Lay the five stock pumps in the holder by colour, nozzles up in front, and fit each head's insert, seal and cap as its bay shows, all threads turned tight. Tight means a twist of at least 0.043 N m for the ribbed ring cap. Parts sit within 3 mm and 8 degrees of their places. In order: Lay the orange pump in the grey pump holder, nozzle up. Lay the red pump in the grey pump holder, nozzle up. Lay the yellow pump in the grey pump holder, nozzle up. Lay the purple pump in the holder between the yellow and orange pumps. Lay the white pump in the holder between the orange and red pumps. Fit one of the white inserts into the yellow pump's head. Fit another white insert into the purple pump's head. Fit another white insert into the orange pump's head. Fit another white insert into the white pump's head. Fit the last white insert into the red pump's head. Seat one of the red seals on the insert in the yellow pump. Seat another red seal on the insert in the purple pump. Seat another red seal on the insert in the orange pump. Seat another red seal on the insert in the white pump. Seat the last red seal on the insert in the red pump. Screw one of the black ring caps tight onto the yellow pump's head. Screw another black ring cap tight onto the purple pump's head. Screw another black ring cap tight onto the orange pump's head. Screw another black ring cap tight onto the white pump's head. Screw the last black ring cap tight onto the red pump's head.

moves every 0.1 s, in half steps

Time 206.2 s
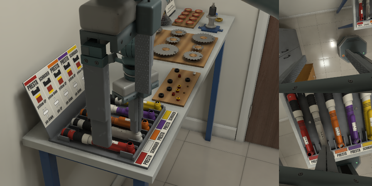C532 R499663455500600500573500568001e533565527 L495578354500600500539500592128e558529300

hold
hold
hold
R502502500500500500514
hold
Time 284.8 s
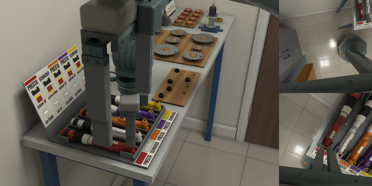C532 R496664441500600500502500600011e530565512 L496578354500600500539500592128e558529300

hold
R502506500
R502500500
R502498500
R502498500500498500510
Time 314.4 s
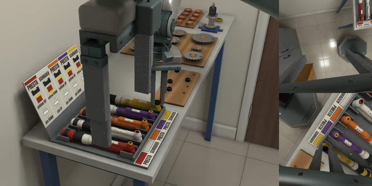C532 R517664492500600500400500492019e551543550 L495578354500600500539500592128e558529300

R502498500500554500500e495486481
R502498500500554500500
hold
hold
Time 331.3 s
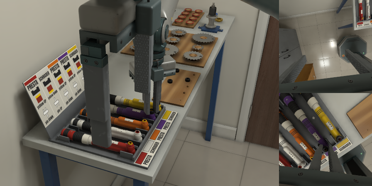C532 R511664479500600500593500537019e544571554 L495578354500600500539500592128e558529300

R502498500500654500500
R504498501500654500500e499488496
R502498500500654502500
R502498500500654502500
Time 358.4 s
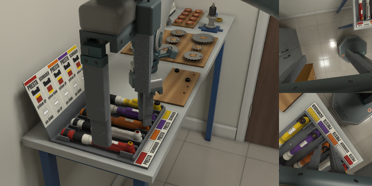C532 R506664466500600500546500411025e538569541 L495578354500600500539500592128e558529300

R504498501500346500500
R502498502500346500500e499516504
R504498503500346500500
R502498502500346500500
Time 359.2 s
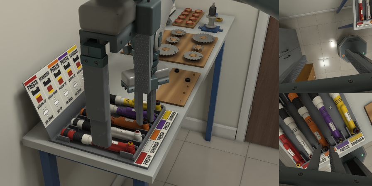C532 R506664467500600500584500555025e538573542 L495578354500600500539500592128e558529300

R504498501500346500500e500508502
R504498501500346500500
R504500501500346500500
R502500500500354500500
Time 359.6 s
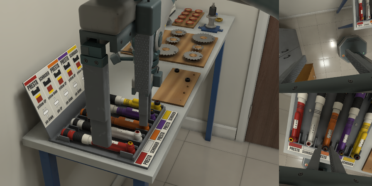C532 R506664467500600500515500599025e538575543 L495578354500600500539500592128e558529300

R502500500500392500500
hold
hold
hold
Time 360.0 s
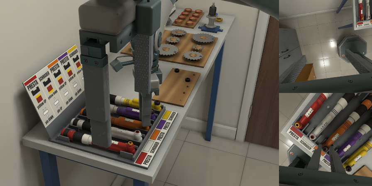C532 R506664467500600500479500598025e538576543 L495578354500600500539500592128e558529300

hold
R502498502500498502495
hold
R502498502500500500495
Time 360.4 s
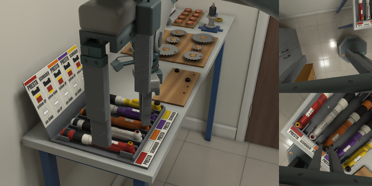C532 R506664467500600499478500598019e538576543 L495578354500600500539500592128e558529300

hold
R502498500500508500500
R504498501500544500500
R504498501500584500500e499490496
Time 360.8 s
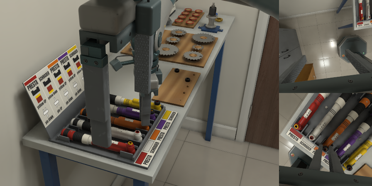C532 R506664467500600500489500599019e538576543 L495578354500600500539500592128e558529300

R504498501500618500500
R504498501500634500500
R504498501500640500500
R504498501500642500500
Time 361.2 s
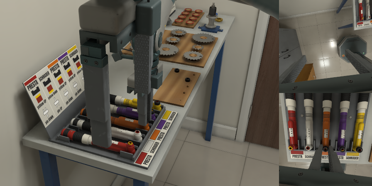C532 R506664467500600500557500582019e538574543 L495578354500600500539500592128e558529300

R502498500500644500500e498490491
R502498500500644500500
R502498500500644500500
R502498500500644500500
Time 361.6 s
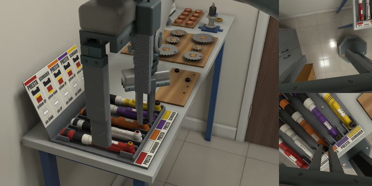C532 R506664466500600500596500528019e537573542 L495578354500600500539500592128e558529300

R502498502500644500500
R502498502500644502500e499486494
R504498503500644502500
R504498501500644500500
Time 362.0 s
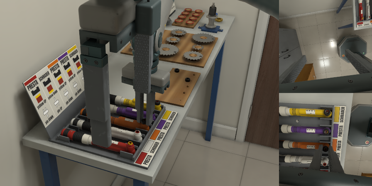C532 R506664467500600500583500444019e538571541 L495578354500600500539500592128e558529300

R504498501500644500500
R502498500500644500500
R502498500500644500500e498484489
R502498500500644500500
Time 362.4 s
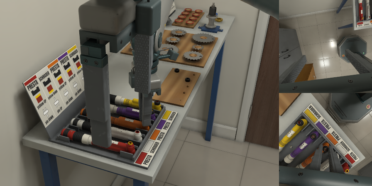C532 R506664466500600500519500402019e538569541 L495578354500600500539500592128e558529300

R502498500500644500500
R502498500500644500500
R502498502500644500500
R502498502500636500500
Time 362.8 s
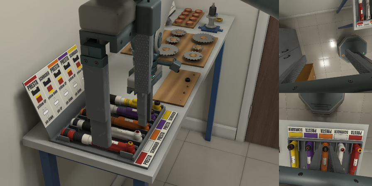C532 R506664466500600500445500417019e538567540 L495578354500600500539500592128e558529300

R504498503500600500500
R504498501500558500500
hold
hold
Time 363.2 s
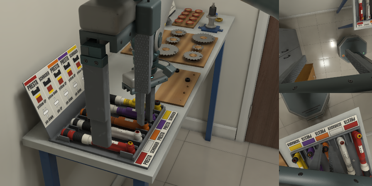C532 R506664467500600500420500439019e538566539 L495578354500600500539500592128e558529300

hold
hold
R502498500500502500510
R502498500500502500508
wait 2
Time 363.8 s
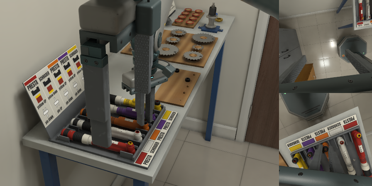C532 R506664466500600500420500440019e538566539 L495578354500600500539500592128e558529300

hold
hold
R504496503
R504484503e502486498
R504474503500498502500
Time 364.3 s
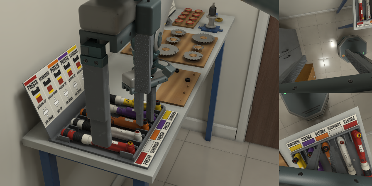C532 R506664467500600500420500441027e538565539 L495578354500600500539500592128e558529300

R506468509500492502500
R511468516500484500500
R517474528500478500500
R522482537500470500500
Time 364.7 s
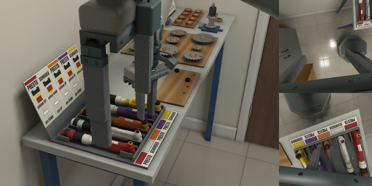C532 R507659468500600500424500435027e540562542 L495578354500600500539500592128e558529300

R531490553500458500500
R540494569500444500500
R552496591500424500500
R560498611500408500500
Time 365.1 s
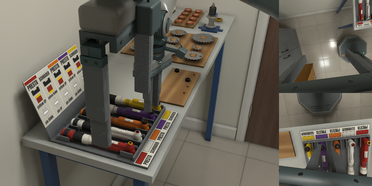C532 R512658478500600500444499417027e545561552 L495578354500600500539500592128e558529300

R568500623502398500500e579504609
R572500627502392500500e591502611
R572498627502390500500e598502606
R572498627500390500500e608508606
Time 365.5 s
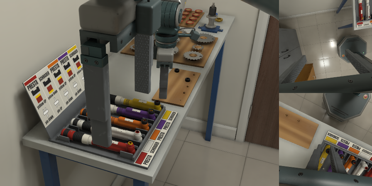C532 R521658495499600500490500400027e559562569 L495578354500600500539500592128e558529300

R574498628500390498500e615510601
R574500628500390498500e622512596
R573500630502390498500e628514589
R572500627502392500500e635516582
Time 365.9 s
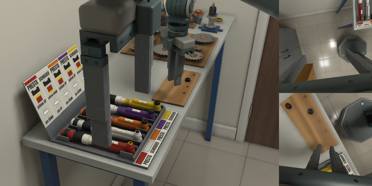C532 R534658518500600499555500416027e578563585 L495578354500600500539500592128e558529300

R570500623502394500500e635518572
R568504617500400500500e633520562
R560514605500410498500
R552528589500422498500
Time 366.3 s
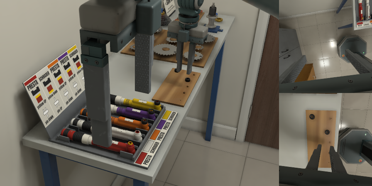C532 R544659537499600499590500457027e600567596 L495578354500600500539500592128e558529300

R537542564502444500500
R523550539502466500500
R511538518
hold
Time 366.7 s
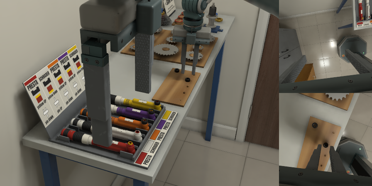C532 R548666545500600500598500481027e608572600 L495578354500600500539500592128e558529300

hold
hold
hold
R502512498500516500500
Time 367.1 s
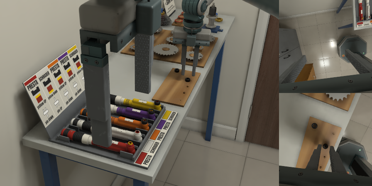C532 R548667545500600500598500481027e608572600 L495578354500600500539500592128e558529300

R500522498500530500500
R500530498500534500500
R500528498500526500500e486512497
R502522498500516500500e494506501
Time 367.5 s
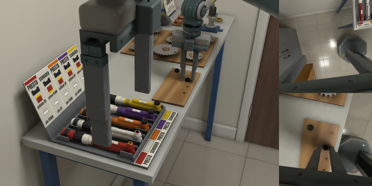C532 R548671545500600500594500466027e607575600 L495578354500600500539500592128e558529300

R502514498
R502508500
R502504500500502500494
hold
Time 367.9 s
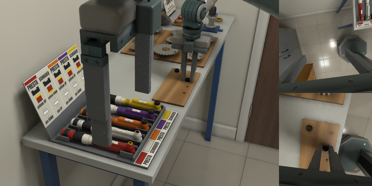C532 R548673545500600500593500463021e606575599 L495578354500600500539500592128e558529300

R502500500500500500494
hold
R502498500500500500494
hold
R502496500
R502486500
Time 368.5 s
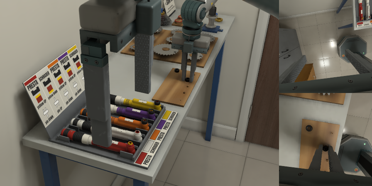C532 R548673545500600500593500463019e606575599 L495578354500600500539500592128e558529300

R502470498
R501440496500496502500
R498416489500492502500
R484400466500474500500e480442486
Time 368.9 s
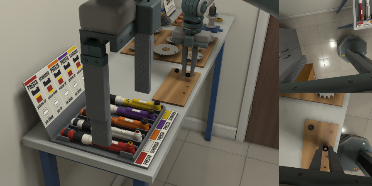C532 R548666544499600500594501465019e607572600 L495578354500600500539500592128e558529300

R471400440500452498500e444436473
R454422408500428498500e402440457
R442450385500410498500e374458444
R437476372500400500500e360472433
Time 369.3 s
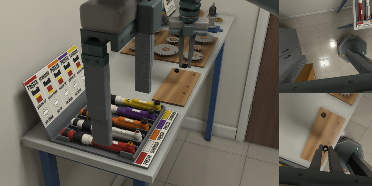C532 R542653533500600500600500496019e596563594 L495578354500600500539500592128e558529300

R433490367498396500500e356486422
R434496365498394502500e361490415
R434498365498394502500e367496408
R434498365498394502500
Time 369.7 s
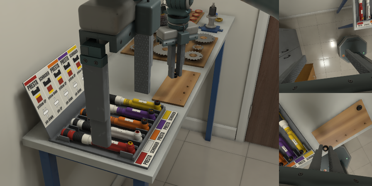C532 R531652512500600500586499551019e573560581 L495578354500600500539500592128e558529300

R434498365500394502500
R434498365500394502500
R434498365500394502500e395514389
R434500365498394502500e403516386
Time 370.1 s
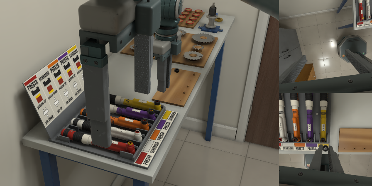C532 R521651493500600501550499587019e554562564 L495578354500600500539500592128e558529300

R433498367498394502500e410518381
R433498369498396502500e419522381
R436500374500400502500
R442502385500410502500
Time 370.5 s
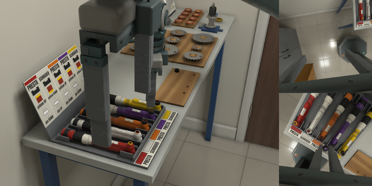C532 R509651470500600500488500599019e541564546 L495578354500600500539500592128e558529300

R451508401500422502500
R463516424500438502500
R474524446500454502500
R486520469498472502500
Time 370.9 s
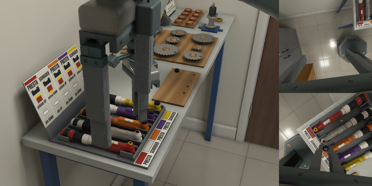C532 R502654456500600500452500588019e534569532 L495578354500600500539500592128e558529300

R493512484
hold
R502500498500498500500
hold
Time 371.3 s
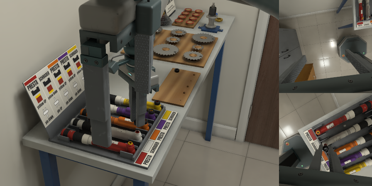C532 R501656454500600499447500585019e533571531 L495578354500600500539500592128e558529300

hold
R504516501
R504532503
R504538503
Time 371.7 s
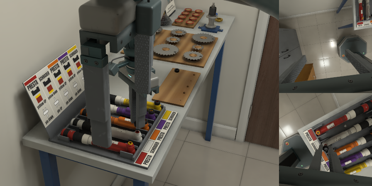C532 R501658453500600500447500585019e533572530 L495578354500600500539500592128e558529300

R502534502500498500500
R502522500500484502500
R504516501500468500500
R504508501500456500500
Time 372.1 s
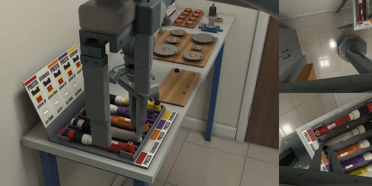C532 R501662454500600500441500581019e533575530 L495578354500600500539500592128e558529300

R502504500500450500500
R502502500500448502500e500502500
R502504500500450502500
R502504500500464500500
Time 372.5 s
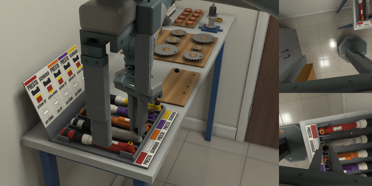C532 R501663454500600500422500562019e533576530 L495578354500600500539500592128e558529300

R502504502500478500500
hold
hold
R502504502500500500500
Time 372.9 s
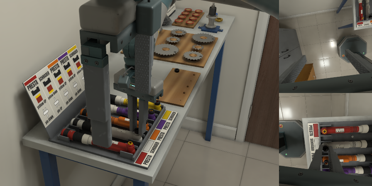C532 R501663454500600500416500554019e533576530 L495578354500600500539500592128e558529300

hold
R502502500
R502500500
R502496500500504500500
R504496501500516500500
R504498501500532500500
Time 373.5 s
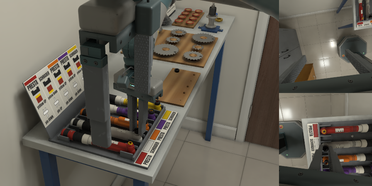C532 R501663454500600500418500558019e532576530 L495578354500600500539500592128e558529300

R504500501500544500500
R504500503500550500500
R502502502500552500500
R502504502500550500500
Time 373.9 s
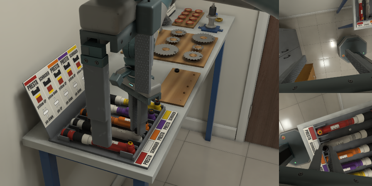C532 R501663454500600500436500577019e532575530 L495578354500600500539500592128e558529300

R502504502500538500500
hold
hold
hold
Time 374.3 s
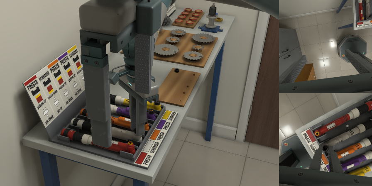C532 R501663453500600500447500585019e532575530 L495578354500600500539500592128e558529300

hold
hold
R504500503
R504496503500496500500
R504496503500484500500
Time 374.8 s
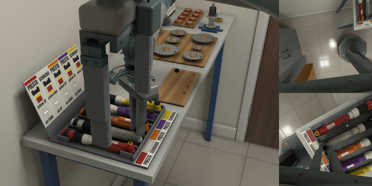C532 R501663454500600500446500584019e533575530 L495578354500600500539500592128e558529300

R504498503500468500500
R502500500500456500500
R502502500500450500500
R502502500500448502500e497502493
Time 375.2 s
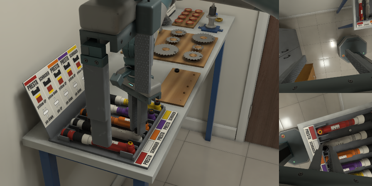C532 R501663454500600500429500570019e533576530 L495578354500600500539500592128e558529300

R502504500500450502500
R504504501500462500500
hold
hold
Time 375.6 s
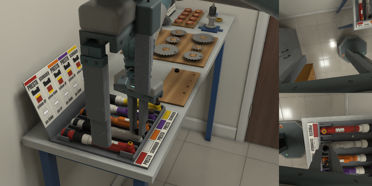C532 R501664454500600500417500555019e532576530 L495578354500600500539500592128e558529300

hold
hold
hold
R502498500500528502500
R502500500500560500500
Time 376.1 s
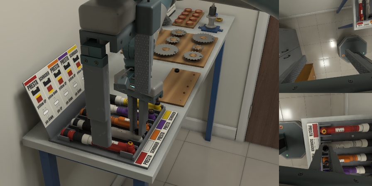C532 R501664454500600500420500560019e532576530 L495578354500600500539500592128e558529300

R502500500500596500500
R502500500500620500500
R502500502500634500500e499490494
R502500502500642500500
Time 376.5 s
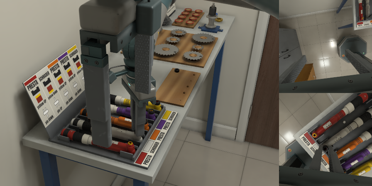C532 R501664454500600500471500596019e532575530 L495578354500600500539500592128e558529300

R502500502500644500500
R504500501500644500500
R504500501500644500500
R504500501500644500500e500486492
